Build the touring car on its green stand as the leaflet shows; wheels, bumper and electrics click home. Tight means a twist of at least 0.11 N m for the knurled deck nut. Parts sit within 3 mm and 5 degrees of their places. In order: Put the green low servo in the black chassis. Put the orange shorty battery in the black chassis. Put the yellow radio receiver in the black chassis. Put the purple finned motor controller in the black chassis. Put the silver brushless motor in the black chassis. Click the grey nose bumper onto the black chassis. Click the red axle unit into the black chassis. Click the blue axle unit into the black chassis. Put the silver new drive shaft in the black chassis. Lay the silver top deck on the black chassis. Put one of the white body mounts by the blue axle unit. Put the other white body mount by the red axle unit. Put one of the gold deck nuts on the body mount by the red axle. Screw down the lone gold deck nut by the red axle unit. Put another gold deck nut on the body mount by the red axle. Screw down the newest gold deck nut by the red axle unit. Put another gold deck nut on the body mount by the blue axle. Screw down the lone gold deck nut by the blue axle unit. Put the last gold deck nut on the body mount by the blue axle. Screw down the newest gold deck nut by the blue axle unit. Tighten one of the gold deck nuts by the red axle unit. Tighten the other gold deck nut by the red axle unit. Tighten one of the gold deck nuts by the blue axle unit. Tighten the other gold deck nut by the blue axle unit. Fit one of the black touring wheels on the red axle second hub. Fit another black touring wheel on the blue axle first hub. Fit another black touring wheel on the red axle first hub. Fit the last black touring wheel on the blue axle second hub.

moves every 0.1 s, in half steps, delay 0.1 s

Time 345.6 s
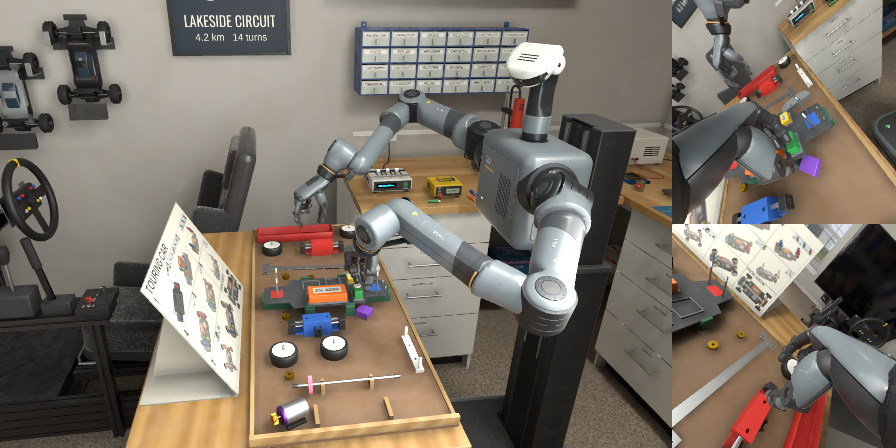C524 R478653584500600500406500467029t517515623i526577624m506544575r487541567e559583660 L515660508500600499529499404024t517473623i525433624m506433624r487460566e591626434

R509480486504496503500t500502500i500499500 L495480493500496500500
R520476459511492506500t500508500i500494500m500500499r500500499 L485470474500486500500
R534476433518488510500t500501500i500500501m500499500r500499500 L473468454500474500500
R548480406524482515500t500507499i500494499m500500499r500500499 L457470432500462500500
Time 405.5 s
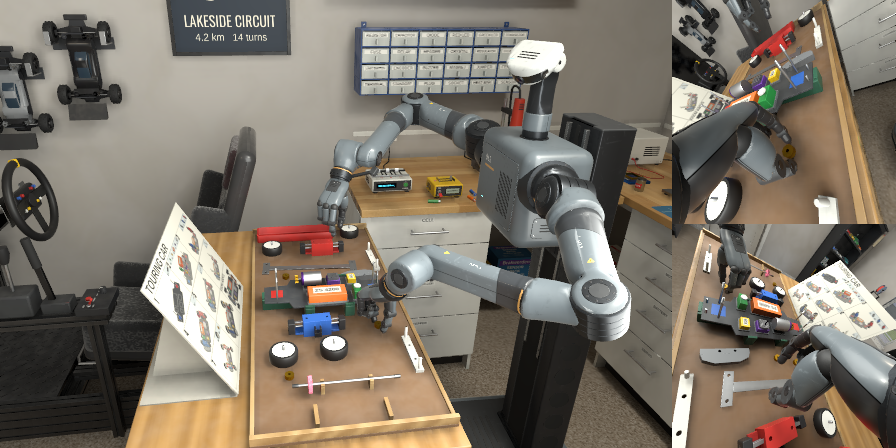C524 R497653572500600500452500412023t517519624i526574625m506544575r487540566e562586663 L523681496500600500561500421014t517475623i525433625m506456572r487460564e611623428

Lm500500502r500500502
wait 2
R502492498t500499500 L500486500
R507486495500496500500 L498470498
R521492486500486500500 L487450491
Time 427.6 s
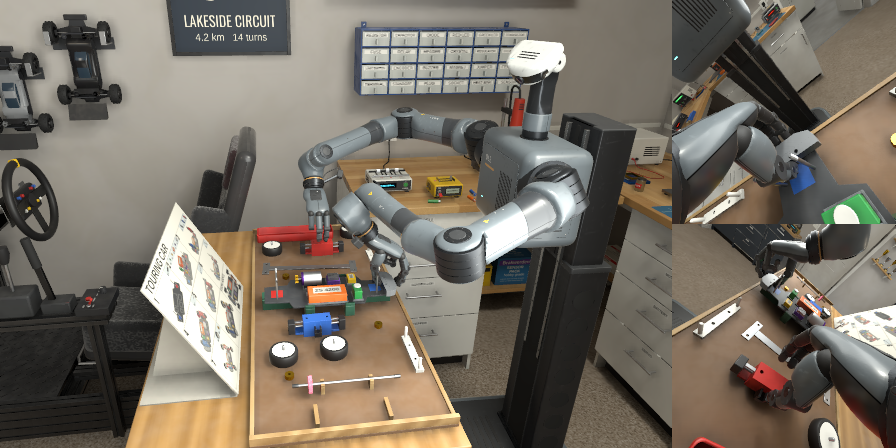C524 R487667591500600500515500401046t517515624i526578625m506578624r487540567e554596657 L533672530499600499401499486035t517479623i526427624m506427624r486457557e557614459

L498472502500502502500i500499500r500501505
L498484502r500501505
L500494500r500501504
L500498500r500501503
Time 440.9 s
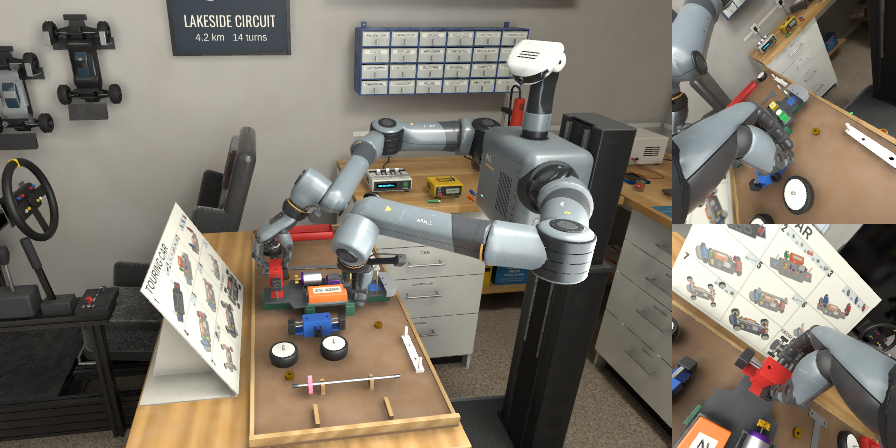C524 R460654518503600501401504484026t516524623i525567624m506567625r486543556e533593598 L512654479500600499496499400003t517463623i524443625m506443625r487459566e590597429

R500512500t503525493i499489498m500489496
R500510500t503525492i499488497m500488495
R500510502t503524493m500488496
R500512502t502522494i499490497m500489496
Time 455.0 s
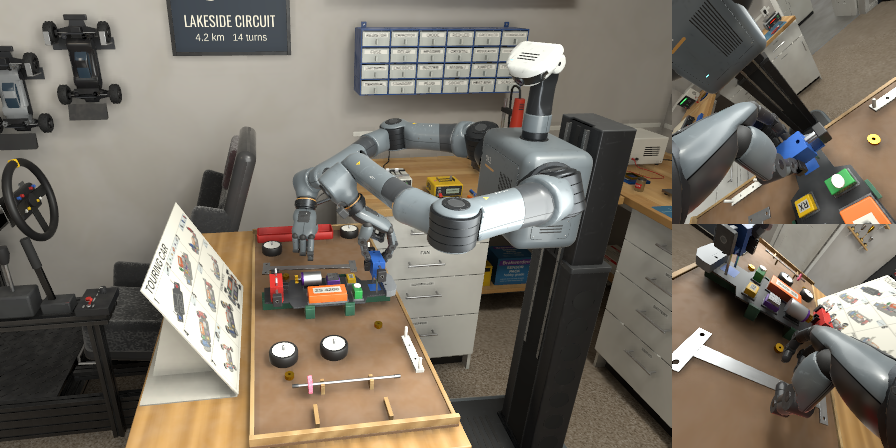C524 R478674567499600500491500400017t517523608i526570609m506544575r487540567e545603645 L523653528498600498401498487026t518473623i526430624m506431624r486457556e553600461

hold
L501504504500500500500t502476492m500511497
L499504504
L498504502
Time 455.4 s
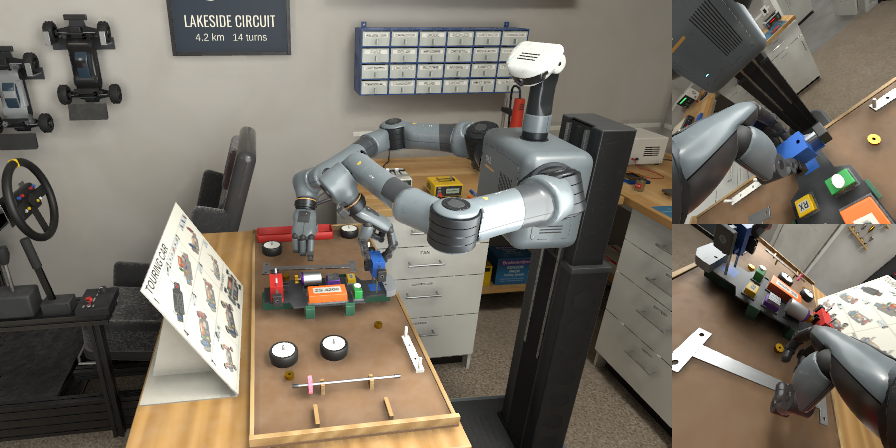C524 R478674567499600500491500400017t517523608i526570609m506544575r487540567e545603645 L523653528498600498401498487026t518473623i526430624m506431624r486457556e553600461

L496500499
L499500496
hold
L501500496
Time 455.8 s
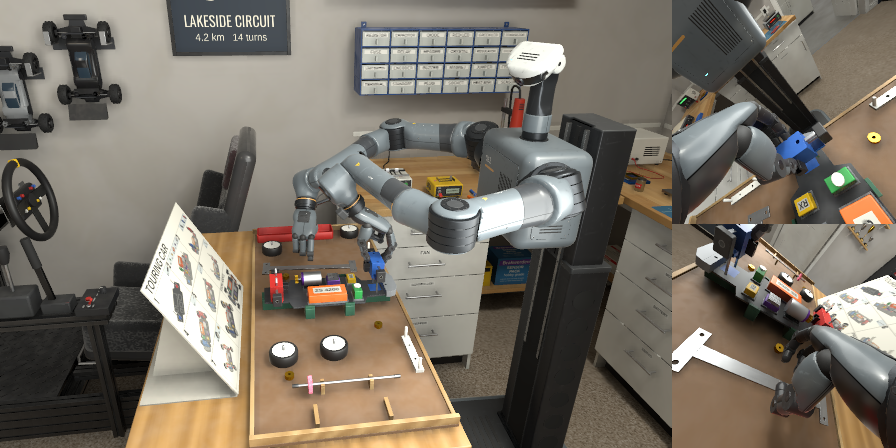C524 R478674567499600500491500400017t517523608i526570609m506544575r487540567e545603645 L523654528498600498401498487026t517473623i526430624m506430625r486457556e553601461

L503500496
L502500500
L502500502
L502504502
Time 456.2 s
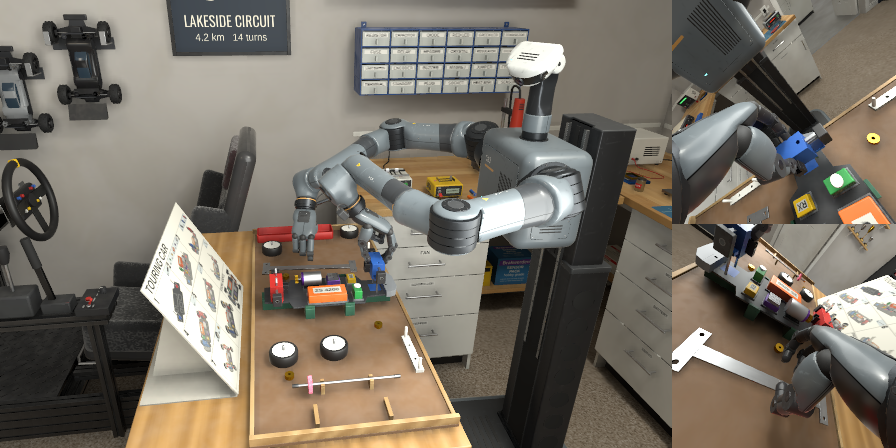C524 R478674567499600500491500400017t517523608i526570609m506544575r487540567e545603645 L523654528498600498401498487026t517473623i526430624m506430625r486457556e553601461

L500508500
L500510500
L500510500
L500510500
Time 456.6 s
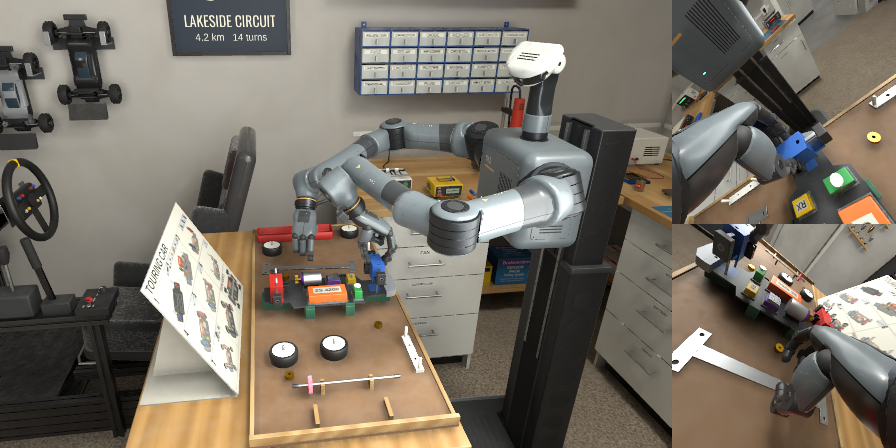C524 R478674567499600500491500400017t517523608i526570609m506544575r487540567e545603645 L523656528498600498401498487026t517473623i526430624m506430625r486457556e553601461

L500510500
L502510500
L502510500
L500510500
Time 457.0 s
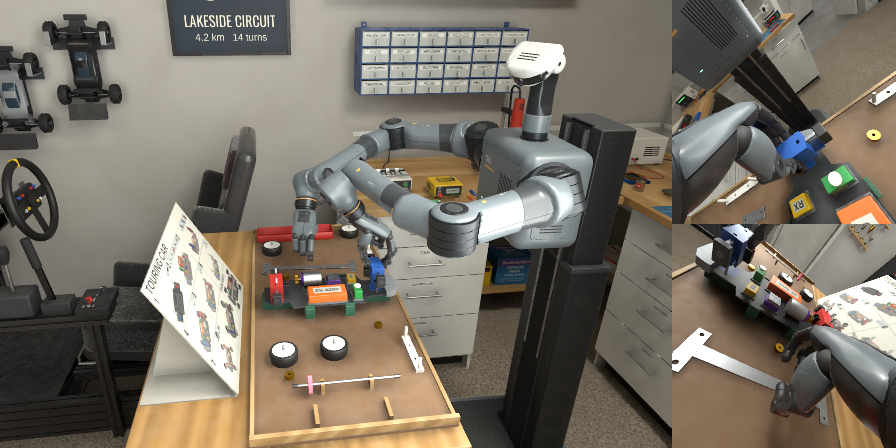C524 R478674567499600500491500400017t517523608i526570609m506544575r487540567e545603645 L523658528498600498401498487026t517473623i526430624m506430625r486457556e553603461

L500510500
L500510500
L500510500
L500508500
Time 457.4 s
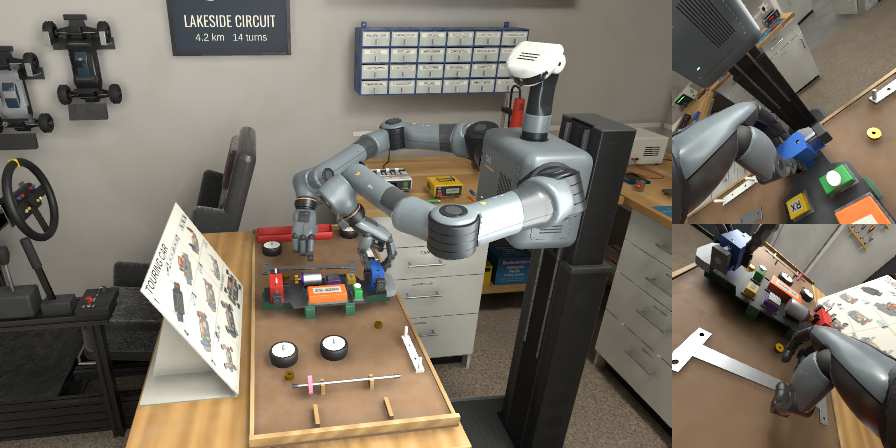C524 R478674567499600500491500400017t517523608i526570609m506544575r487540567e545603645 L523660528498600498401498487026t517473623i526430624m506430625r486457556e553604462

L500508500
L500510500
L500510500
L500510500
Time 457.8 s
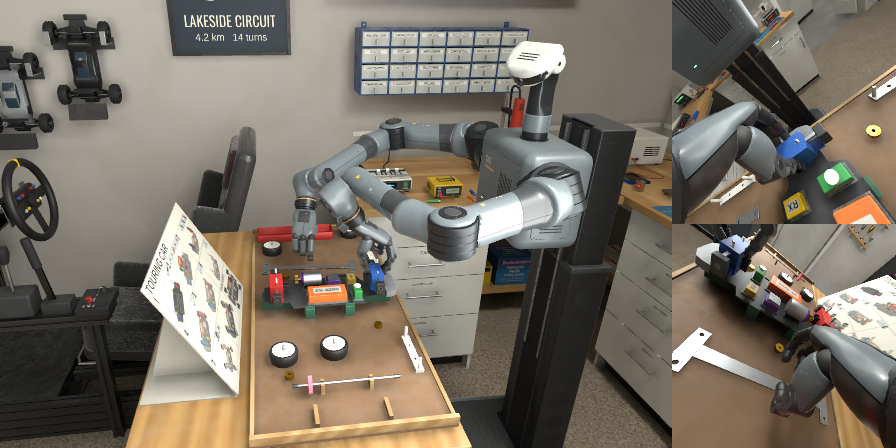C524 R478674567499600500491500400017t517523608i526570609m506544575r487540567e545603645 L523662528498600498401498487026t517473623i526430624m506430625r486457556e553605462

L502510500
L502510500
L500508500
L500504500
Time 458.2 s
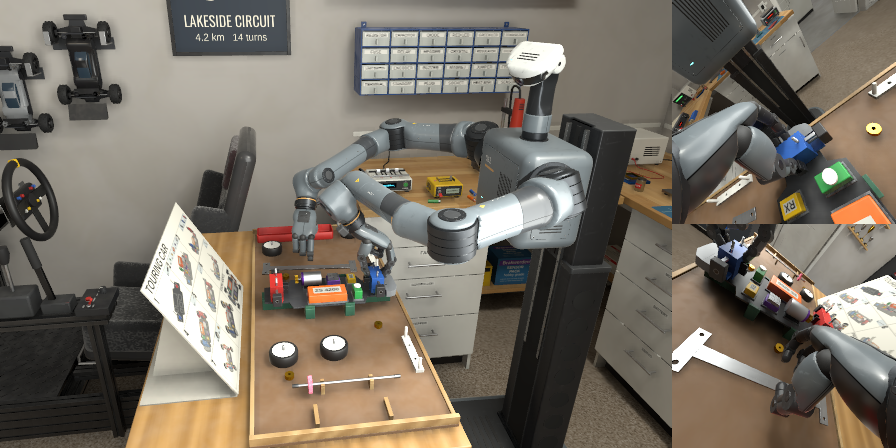C524 R478674567499600500491500400017t517523608i526570609m506544575r487540567e545603645 L523665528498600498401498487026t517473623i526430624m506430625r486457556e553606462

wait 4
Lt502482495i499509498m500509497
Lt501494498i500503499m500503499
Lt500501500i500499500m500499500
Lt500501500i500499500
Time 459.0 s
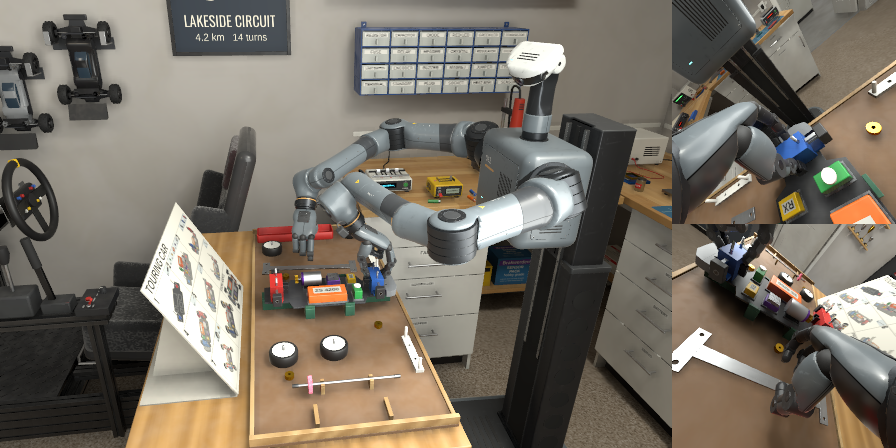C524 R478674567499600500491500400017t517523608i526570609m506544575r487540567e545603645 L523665528498600498401498487027t517474623i526430624m506430625r486457556e553606462

Lt500501500i500498500m500498500
Lt500502500i500498500m500498500
Lt500503500i500497500m500497500
Li500498500
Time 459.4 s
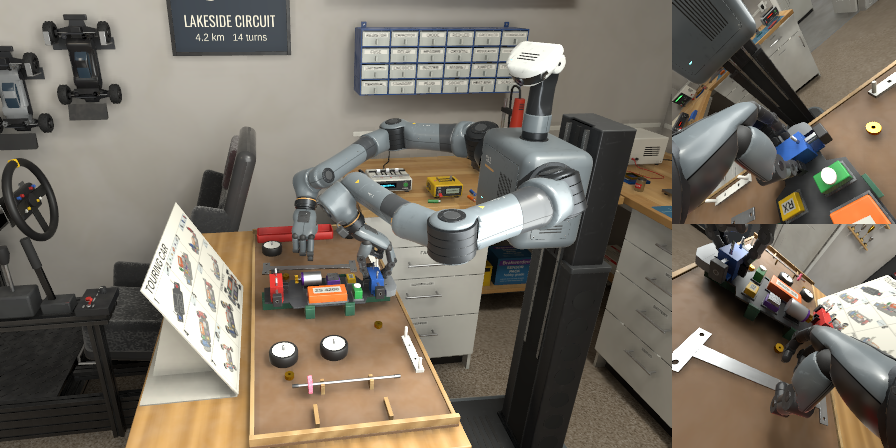C524 R478674567499600500491500400017t517523608i526570609m506544575r487540567e545603645 L523665528498600498401498487032t517476623i526428624m506428625r486457556e553606462

Lt500503500i500501500m500499500r500501503
Li500501500r500501505
Lr500501505
Li500499500r500501505
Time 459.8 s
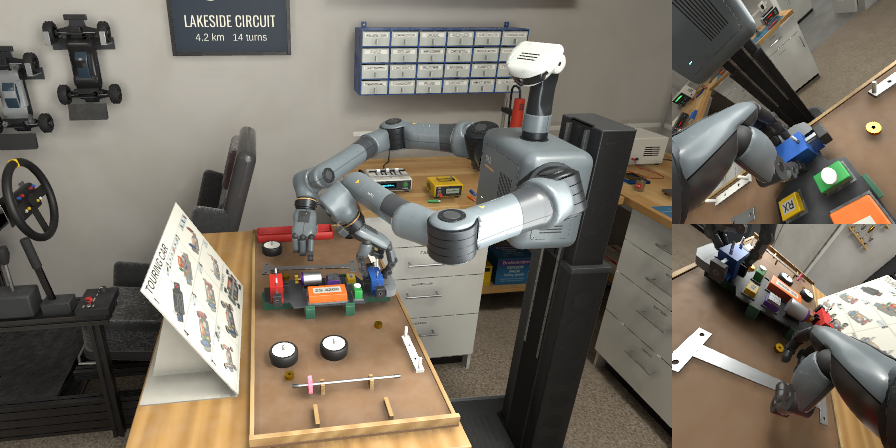C524 R478674567499600500491500400017t517523608i526570609m506544575r487540567e545603645 L523665528498600498401498487036t517479623i526427624m506426625r487458558e553606462

Lr500501505
R500498500 Lr500501504
R502488498500504500500 L502488500r500501503
R507478495500508500500 L500470498t500498500i500502500m500503500r500501502e498478498
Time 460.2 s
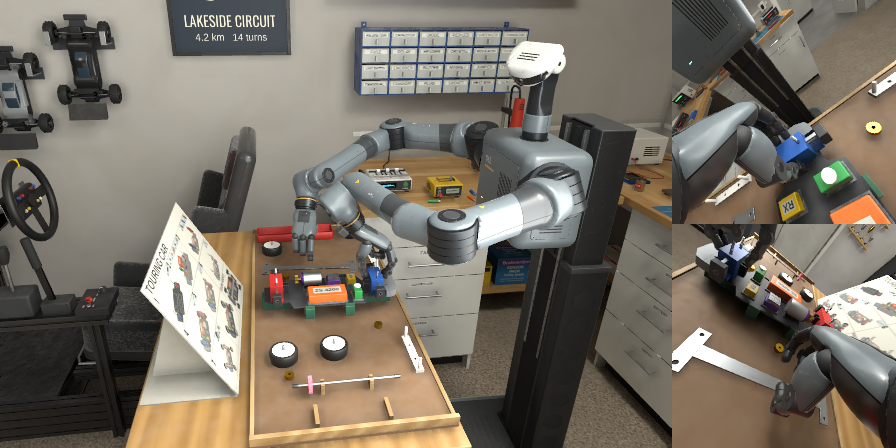C524 R478674567499600500491500400017t517523608i526570609m506544575r487540567e545603645 L523665528498600498401498487037t517480623i526426624m506426625r487459565e553606462

R521470486500522500500 L497448493500494500500t500496500i500504500m500505500
R533466476500538500500 L495434485500484500500m500505500
R543466468500550500500 L488444469500468502500t500497500i500504500m500505500
R550470463500554500500e522470525 L481462453500452502500t500497500i500504500
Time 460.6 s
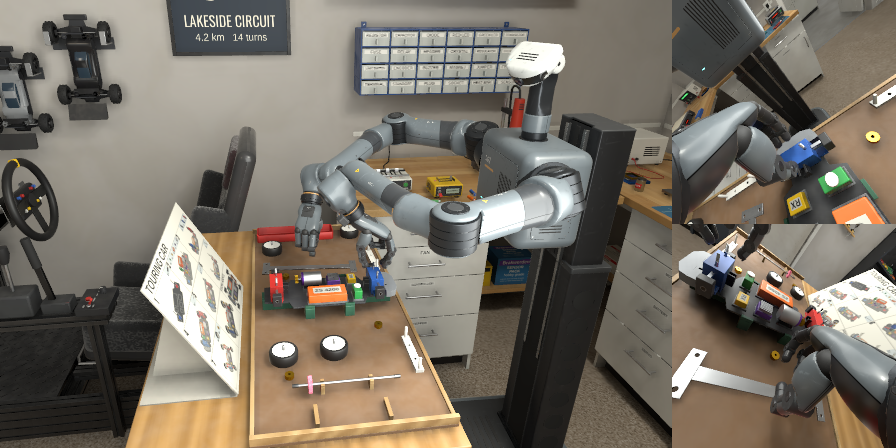C524 R483668564499600500470500405017t517523608i526570609m506544575r487540567e549595651 L522654526498600498402497479029t517476623i526430624m506431625r487460567e555600458

R553472458500558500500e516502520 L475478440500440500500e538482442
R554474456500562500500e510524512 L470486435500434500500t500500501i500500501e544480442
R553476458498566500500e496526499 L469494432500432502500t500496500i500502500m500504499r500500499
R553480458498566500500e485524483 L471502433500430502500t500501500i500501500m500501500r500500501
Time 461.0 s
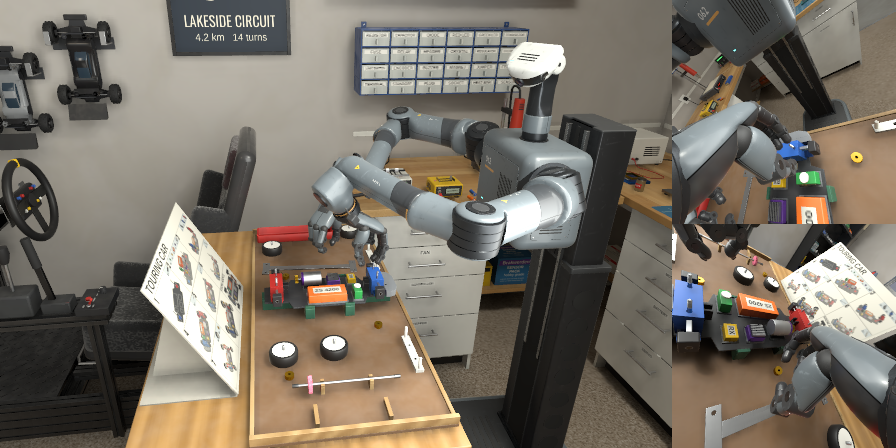C524 R493662556499600501437500422017t517523608i526570609m506544575r487540567e551596653 L517649515498600497418496443025t517474623i525433625m506433625r487460567e562597449

R551480457500564502500 L471502433498430502500t500496499i500504499m500502499r500499500
R551482457500562502500 L471504433498432502500t500499500i500501500m500498500r500500501
R544490464500556500500 L471506433498432502500t500499500m500499500
R537500471500546500500 L471510433498430502500i500499500e552482466
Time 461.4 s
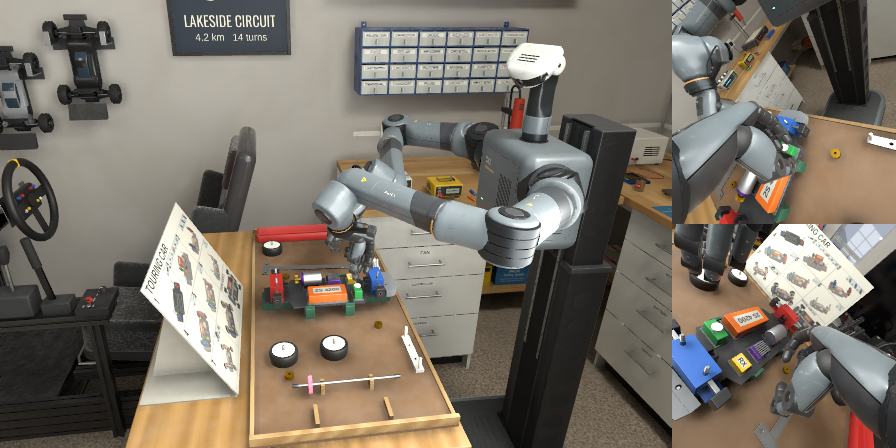C524 R505657547499600499408499460017t517523608i526570609m506544575r487540567e546601648 L511650501499600494457494410020t517472623i525435624m506435624r487459567e573595438

R524510480500532500500 L471510433498430502500i500499500e549480471
R514516491500516500500 L470510435500432502500e548482475
R506514499502506498500 L470514435498432502500
R500504500 L468512434498432502500
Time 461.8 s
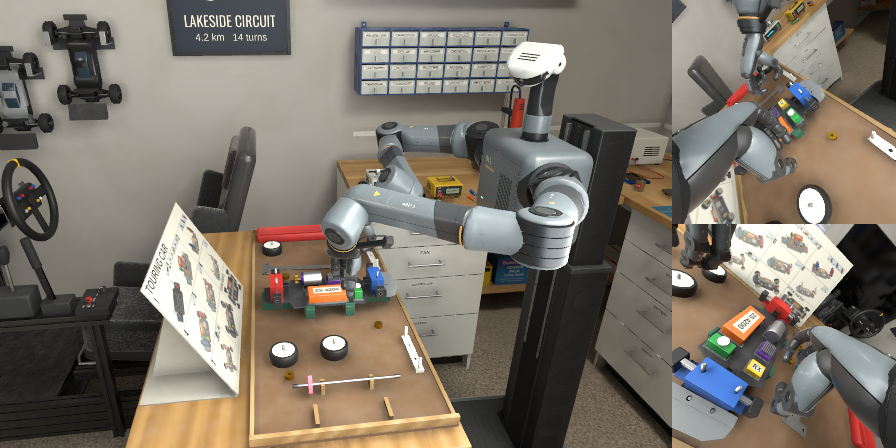C524 R511659542499600498401498484017t517523608i526570609m506544575r487540567e541605639 L505652486502600493508493401022t517472623i525434624m506434624r487460567e584592432

L471514433498430502500
R500500500500500500500 L471516433498430502500
L471518433498432500500
L471518433498432500500
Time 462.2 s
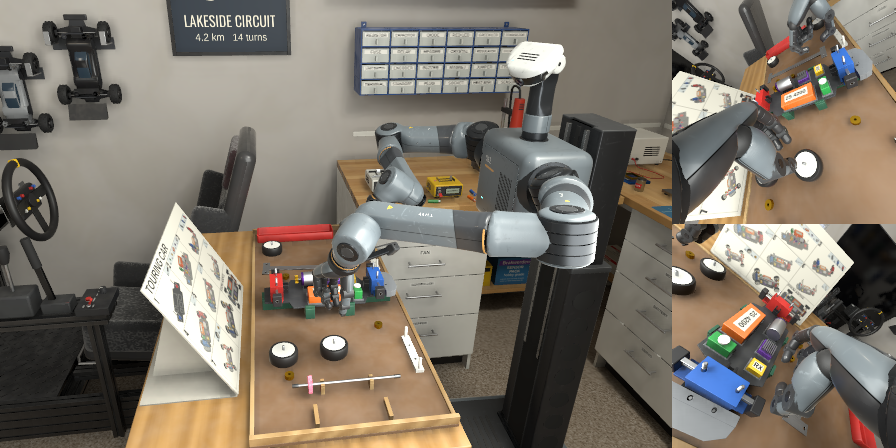C524 R511659542499600499401499485017t517523608i526570609m506544575r487540567e541605639 L498655472505600493557492418022t517472623i525434625m506434624r487460567e591590429

L469518432498430500500
L471522433498430500500
L471524433498430500500
L471524433498432500500e491504502
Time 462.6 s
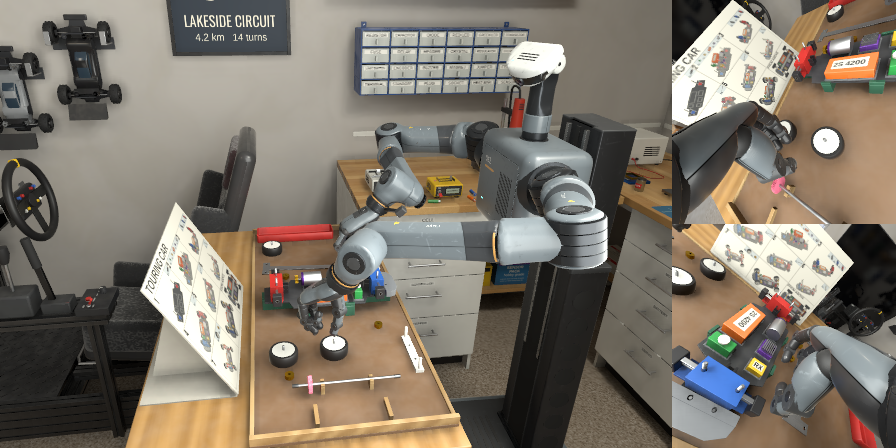C524 R511659542499600499401499485017t517523608i526570609m506544575r487540567e541605639 L492659457509600496590491457022t517472623i525434625m506434624r487460567e594590428

L471526439498438500500
L474528448498444500500
L483528462498460500500
L490526478498478500500
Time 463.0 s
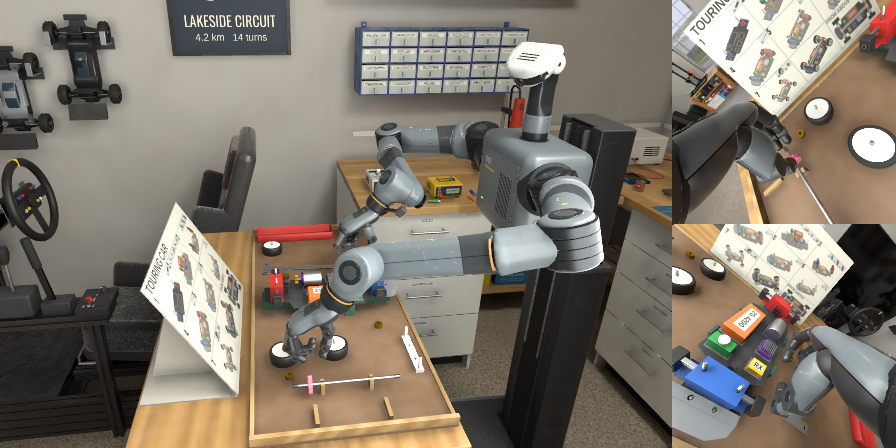C524 R511659542499600499401499485017t517523608i526570609m506544575r487540567e541605639 L486664444510599500599490502022t517472623i525434625m506434624r487460567e592592428

L496516491498490500500
hold
hold
L500518500498498500500
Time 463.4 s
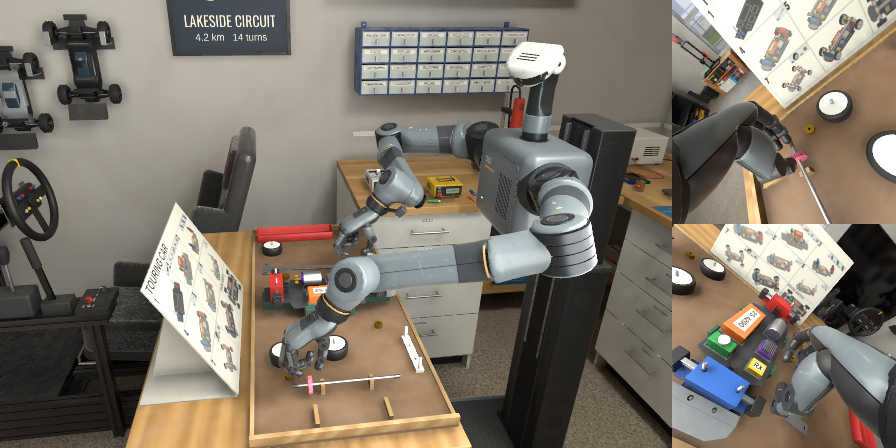C524 R511659542499600499401499485017t517523608i526570609m506544575r487540567e541605639 L485668441511599501599489513022t517472623i525434625m506434624r487460567e590594429

L501536496498496500500
L501540496
L501532496
L500518500
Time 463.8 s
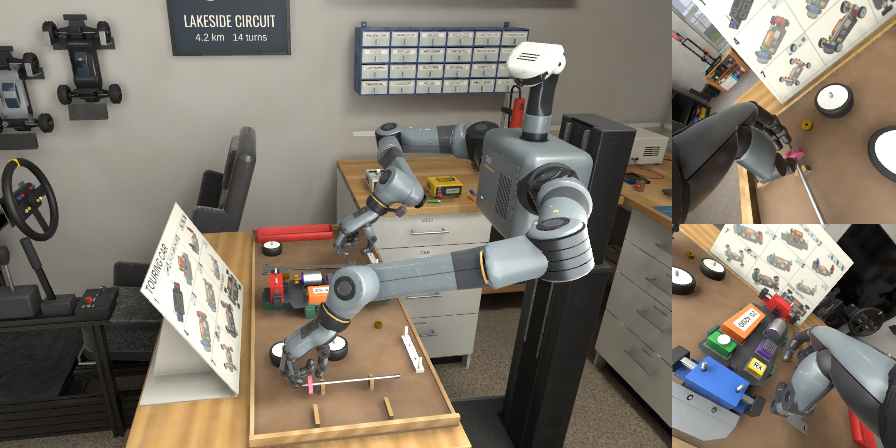C524 R511659542499600499401499485017t517523608i526570609m506544575r487540567e541605639 L485674441511599500598489515022t517472623i525434625m506434624r487460567e589596429

hold
hold
Lt500498500i500502500m500502500
Lt500496500i500505500m500504500
